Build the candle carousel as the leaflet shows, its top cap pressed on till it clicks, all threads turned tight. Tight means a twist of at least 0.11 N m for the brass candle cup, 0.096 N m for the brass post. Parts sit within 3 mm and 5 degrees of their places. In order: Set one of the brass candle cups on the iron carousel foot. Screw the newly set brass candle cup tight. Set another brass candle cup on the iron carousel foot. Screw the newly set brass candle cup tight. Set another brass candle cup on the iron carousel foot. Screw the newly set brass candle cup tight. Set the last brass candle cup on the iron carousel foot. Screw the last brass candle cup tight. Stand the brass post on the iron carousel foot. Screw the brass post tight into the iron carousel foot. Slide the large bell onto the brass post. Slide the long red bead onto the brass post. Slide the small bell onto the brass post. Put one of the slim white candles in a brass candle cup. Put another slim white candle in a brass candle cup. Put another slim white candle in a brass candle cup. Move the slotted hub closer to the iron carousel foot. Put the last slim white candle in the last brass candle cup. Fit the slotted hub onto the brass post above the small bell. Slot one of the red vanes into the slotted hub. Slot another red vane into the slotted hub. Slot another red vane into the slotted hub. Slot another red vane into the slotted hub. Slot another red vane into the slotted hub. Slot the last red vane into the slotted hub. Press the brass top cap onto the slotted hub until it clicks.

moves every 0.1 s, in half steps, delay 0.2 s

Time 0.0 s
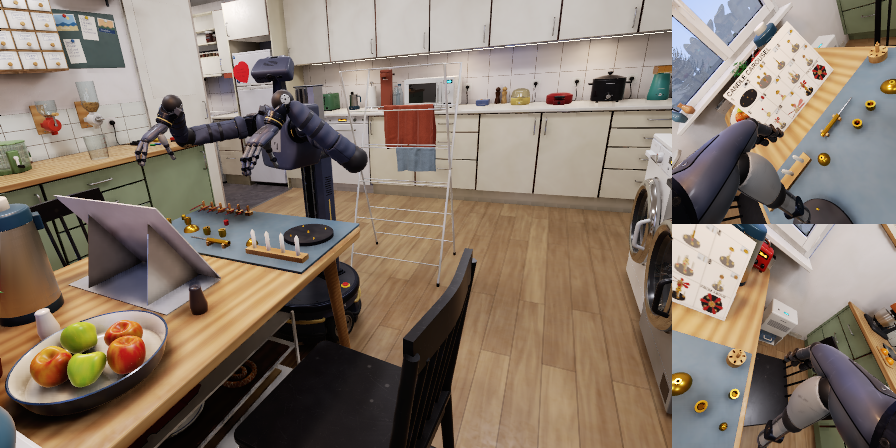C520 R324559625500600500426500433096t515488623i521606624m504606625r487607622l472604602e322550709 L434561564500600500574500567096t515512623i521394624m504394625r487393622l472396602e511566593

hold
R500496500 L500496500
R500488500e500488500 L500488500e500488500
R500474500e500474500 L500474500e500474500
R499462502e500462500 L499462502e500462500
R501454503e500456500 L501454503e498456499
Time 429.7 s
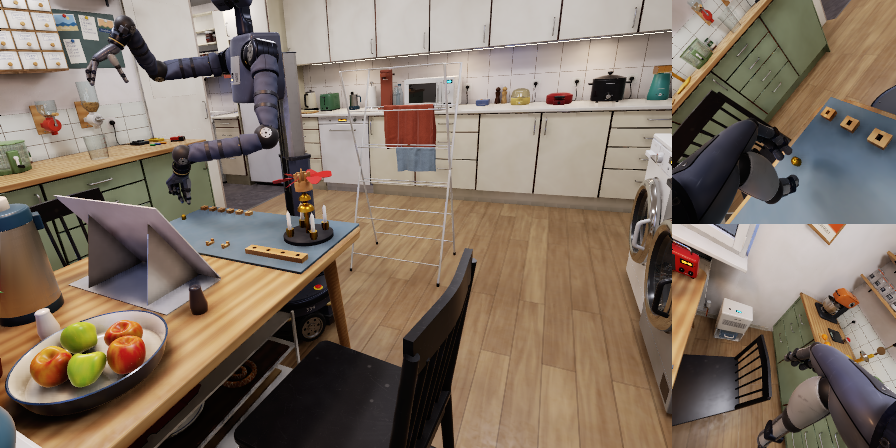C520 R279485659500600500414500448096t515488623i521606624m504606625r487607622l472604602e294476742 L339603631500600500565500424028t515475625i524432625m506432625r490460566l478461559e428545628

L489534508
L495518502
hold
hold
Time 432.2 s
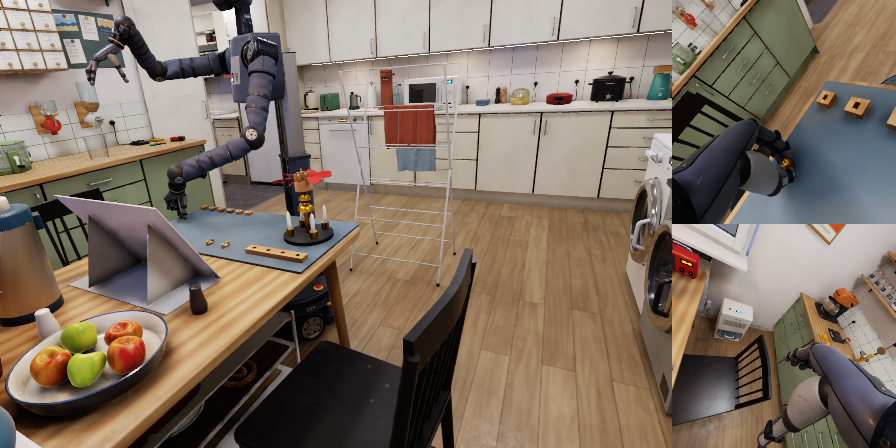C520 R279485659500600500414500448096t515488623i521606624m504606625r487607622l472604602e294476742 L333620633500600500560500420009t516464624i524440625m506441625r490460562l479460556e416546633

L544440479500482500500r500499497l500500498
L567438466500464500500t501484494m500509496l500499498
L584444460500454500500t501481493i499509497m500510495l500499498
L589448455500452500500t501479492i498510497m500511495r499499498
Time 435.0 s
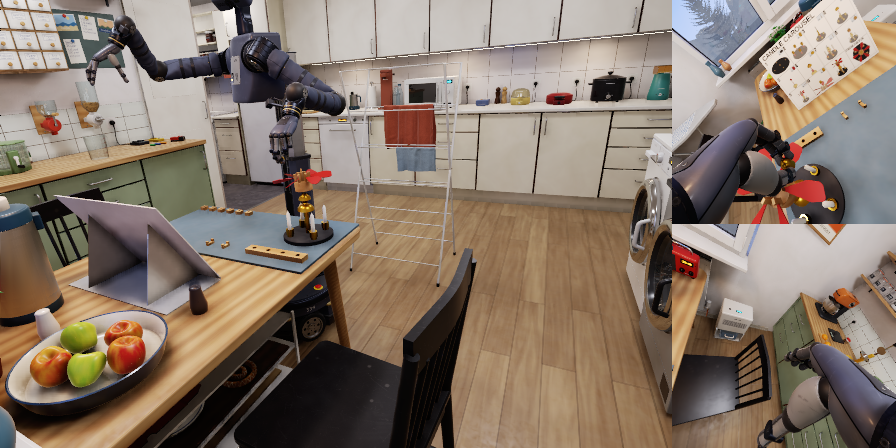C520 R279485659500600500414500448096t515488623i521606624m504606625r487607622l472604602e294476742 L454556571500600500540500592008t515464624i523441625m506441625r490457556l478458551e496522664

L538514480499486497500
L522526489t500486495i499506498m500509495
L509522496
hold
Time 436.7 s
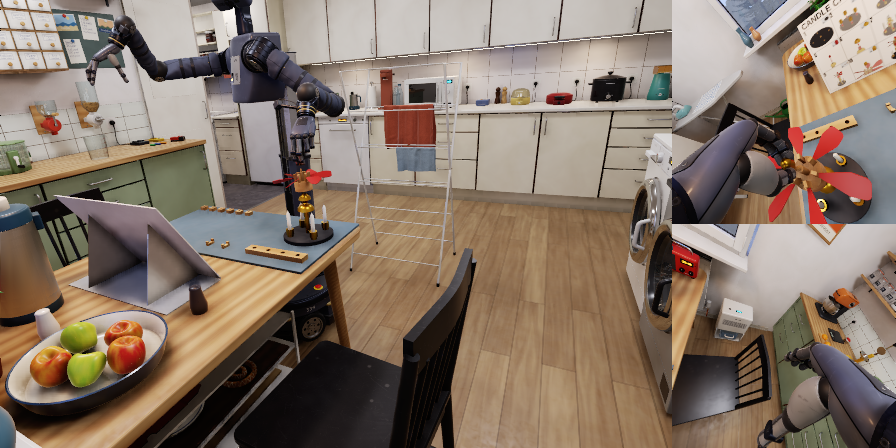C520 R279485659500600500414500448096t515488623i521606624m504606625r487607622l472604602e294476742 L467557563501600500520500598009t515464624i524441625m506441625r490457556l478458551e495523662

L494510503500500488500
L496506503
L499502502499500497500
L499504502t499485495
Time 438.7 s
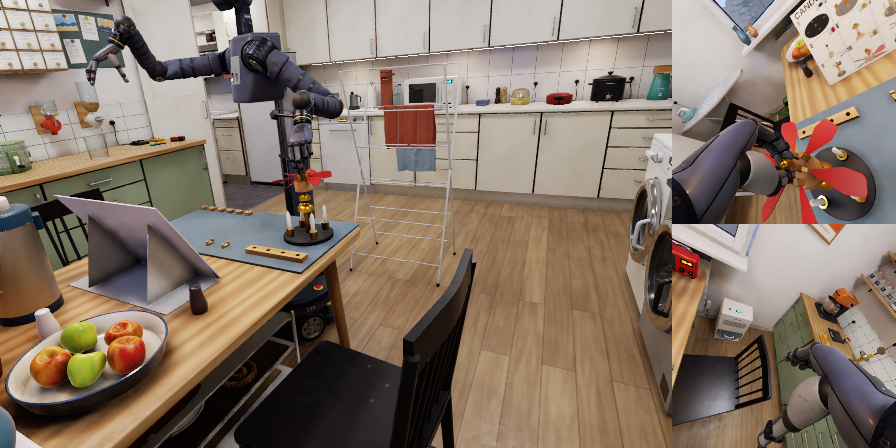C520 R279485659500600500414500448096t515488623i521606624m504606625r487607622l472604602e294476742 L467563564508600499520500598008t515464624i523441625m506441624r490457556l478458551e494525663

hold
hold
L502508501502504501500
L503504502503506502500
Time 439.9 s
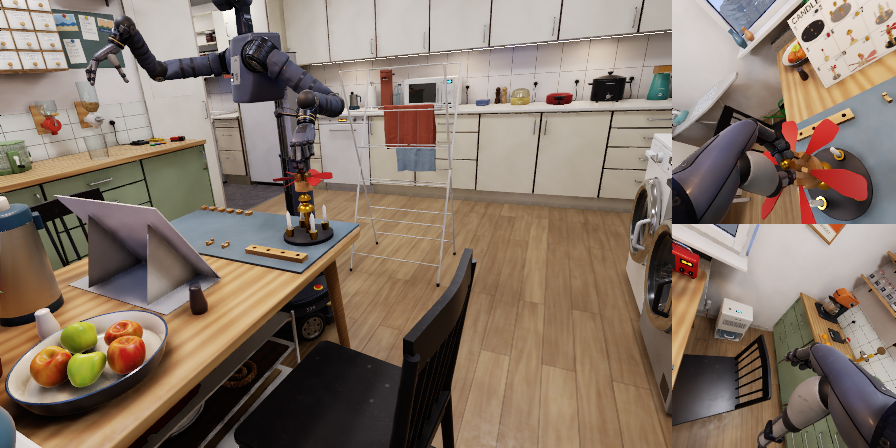C520 R279485659500600500414500448096t515488623i521606624m504606625r487607622l472604602e294476742 L467563564504600500524499597012t515466625i524440625m506439625r490457556l478458551e495524663

Li500494500m500494500r500501504l501503503
Lm500497500r500502507l500502505
hold
Lr500500504l500500503
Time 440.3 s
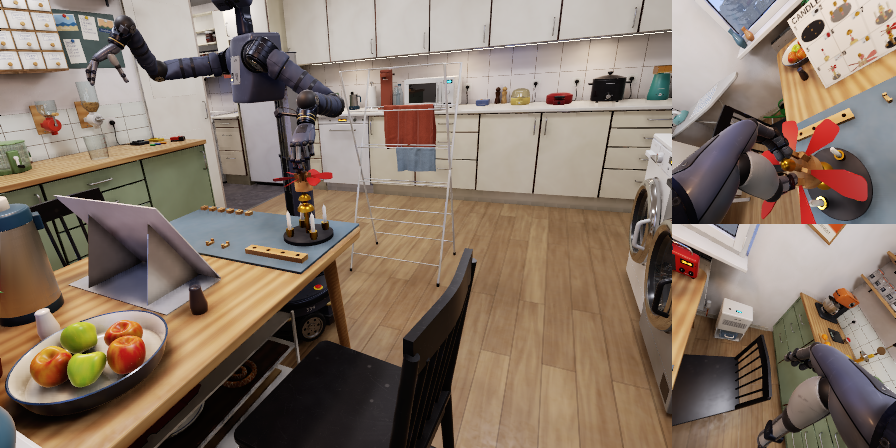C520 R279485659500600500414500448096t515488623i521606624m504606625r487607622l472604602e294476742 L467563564504600500524499597026t515473625i524432625m506432625r490459559l479460553e495524663

Lr500500502
Lr500500502l501500502
hold
Ll500500502
Lr500500501
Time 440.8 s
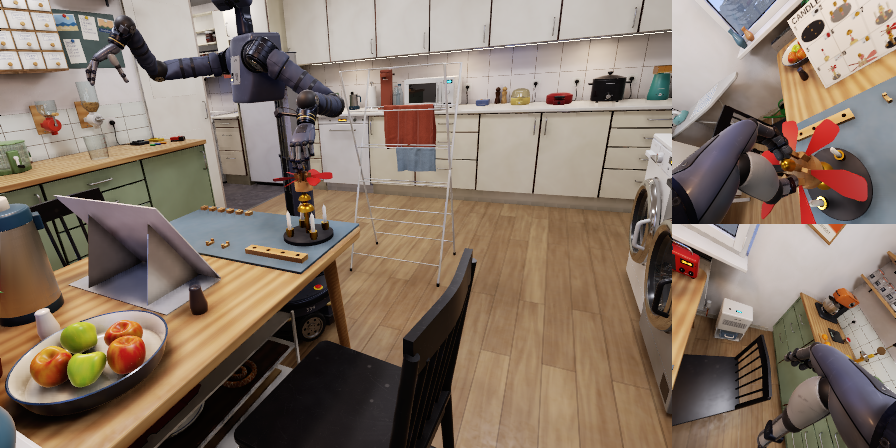C520 R279485659500600500414500448096t515488623i521606624m504606625r487607622l472604602e294476742 L467563564504600500524499597028t515475625i524432625m506432625r490459565l479461558e495524663

Ll500500501
hold
L499502502
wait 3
L500472500t500503500i499497500m500497500
L503442504
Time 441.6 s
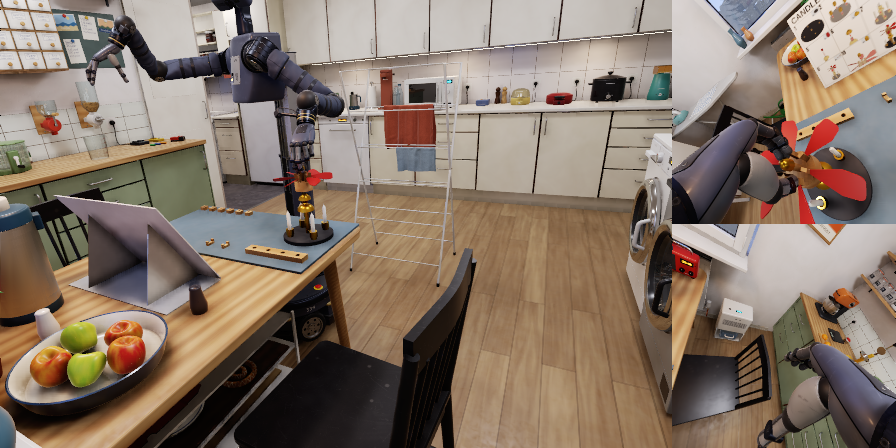C520 R279485659500600500414500448096t515488623i521606624m504606625r487607622l472604602e294476742 L467563564504600500524499597028t515475625i524432625m506432625r490459566l478461560e495524663

L514424524500502500500e508490511
L528424548e495506534
L542440573e481522558
L549462589e483514580
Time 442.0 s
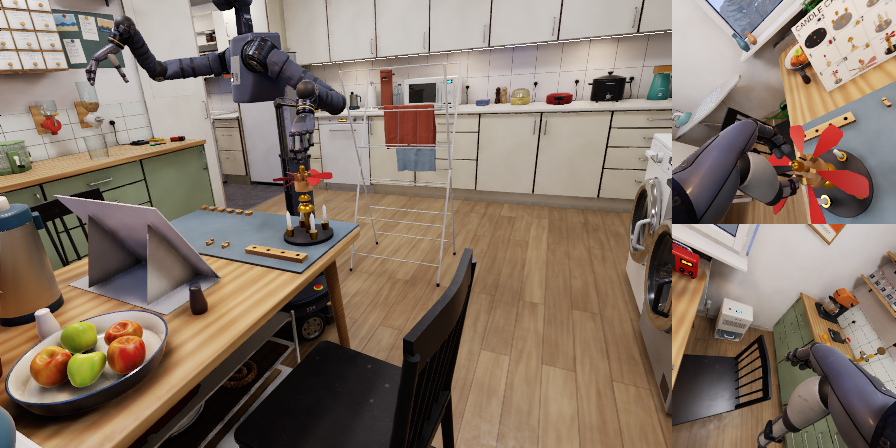C520 R279485659500600500414500448096t515488623i521606624m504606625r487607622l472604602e294476742 L468553566504600499524500597034t514478625i523429625m506429625r490459566l478461560e497522664

L550478592
L547484581e484498578
L535490561e475514550
L523494540e480512532
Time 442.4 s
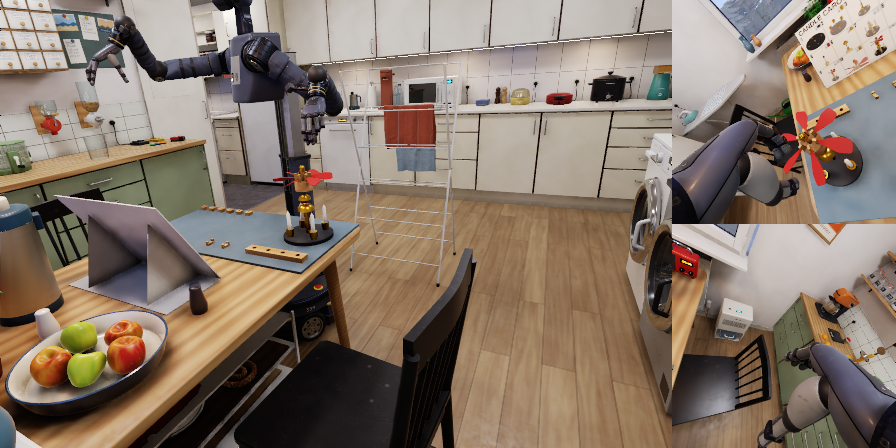C520 R279485659500600500414500448096t515488623i521606624m504606625r487607622l472604602e294476742 L478544582504600499524500597034t514478625i523429625m506429625r490459566l478461560e494524679

L512498520e491504516
hold
hold
L500500500
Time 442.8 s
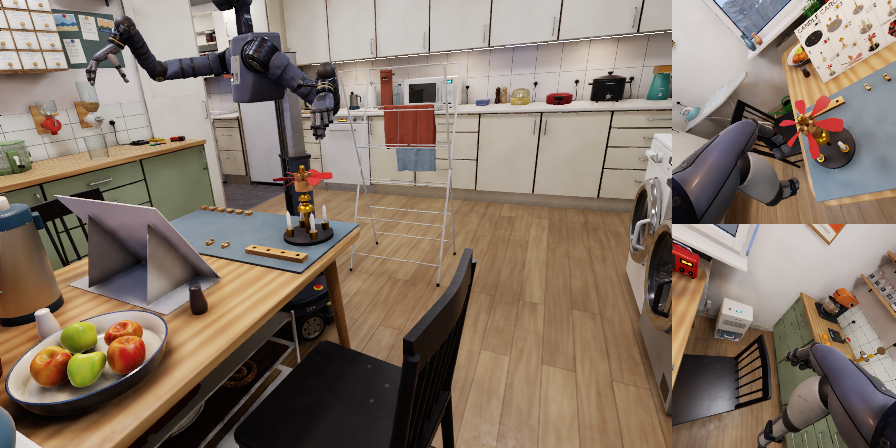C520 R279485659500600500414500448096t515488623i521606624m504606625r487607622l472604602e294476742 L484542592504600499524500597034t514478625i523429625m506429625r490459566l478461560e490526687

hold
hold
hold
hold
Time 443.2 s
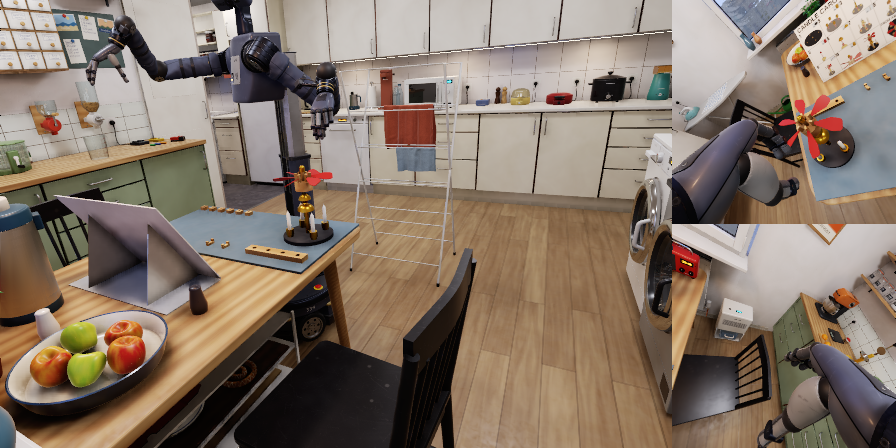C520 R279485659500600500414500448096t515488623i521606624m504606625r487607622l472604602e294476742 L484542592504600499525500597034t514478625i523429625m506429625r490459566l478461560e490526687

hold
hold
hold
hold
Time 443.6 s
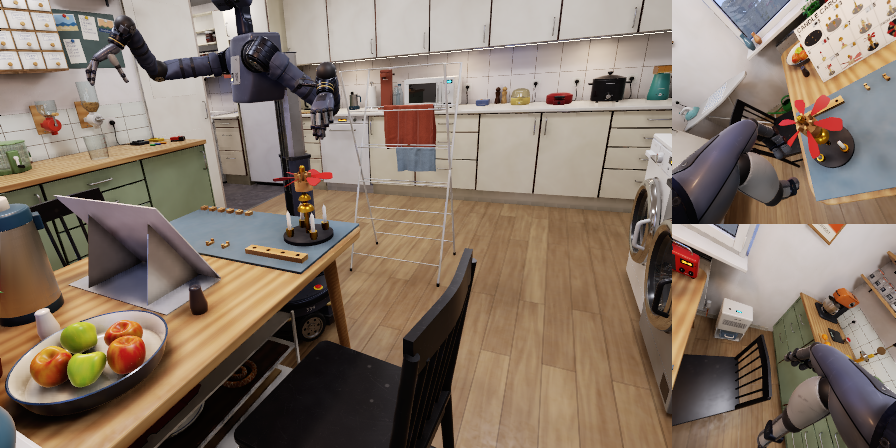C520 R279485659500600500414500448096t515488623i521606624m504606625r487607622l472604602e294476742 L484542592504600499525500597034t514478625i523429625m506429625r490459566l478461560e490526687

hold
hold
hold
hold
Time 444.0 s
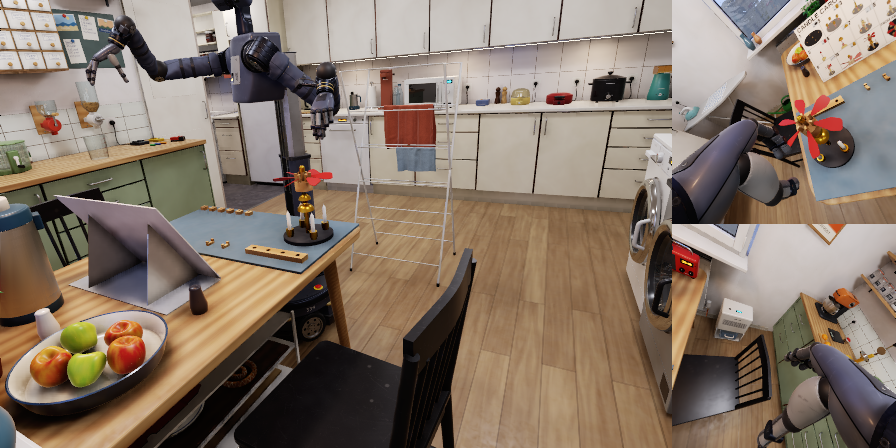C520 R279485659500600500414500448096t515488623i521606624m504606625r487607622l472604602e294476742 L484542592504600499525500597034t514478625i523429625m506429625r490459566l478461560e490526687

done
